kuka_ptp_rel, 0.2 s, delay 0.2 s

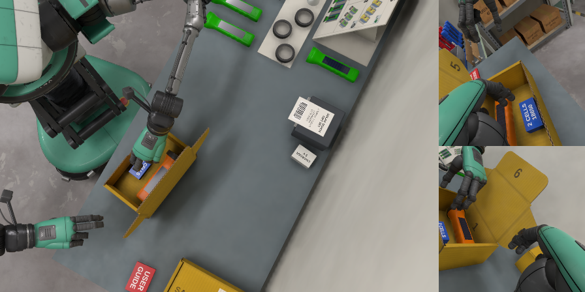R joints 78 74 -55 118 110 -42 -24, 523 -147 152, 22 36 -91, 48 77 42, 73, tips 15 3 125, 23 91 126, 6 91 125, -10 41 66, -21 39 60. L joints 121 61 -99 118 113 -56 -16, 460 98 114, -7 -3 -100, -35 94 -1, 80, tips 15 0 125, 24 -95 126, 6 -95 125, -10 -40 66, -21 -39 59. Torso joints 148. Base. Camera 746 123 1339, -13 11 -99, 64 77 0

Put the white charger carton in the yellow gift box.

R: PTP_REL {A1 0.02, A2 -0.09, A3 -0.03, A4 -0.07, A5 -0.06, A6 -0.03, A7 0.02}
R: GRIP(73.2)
L: PTP_REL {A1 0.62, A2 8.66, A3 1.38, A4 2.25, A5 -2.69, A6 -3.10, A7 3.08}
L: GRIP(80.0)
L: SET_thumb({thumb_x 0.0, thumb_y 6.2, thumb_z 0.3})
L: SET_index({index_x 0.0, index_y -1.2, index_z 0.0})
L: SET_middle({middle_x 0.0, middle_y -3.1, middle_z 0.0})
L: SET_ring({ring_x 0.0, ring_y 0.0, ring_z 1.8})
L: SET_little({little_x -0.2, little_y 0.0, little_z 1.8})
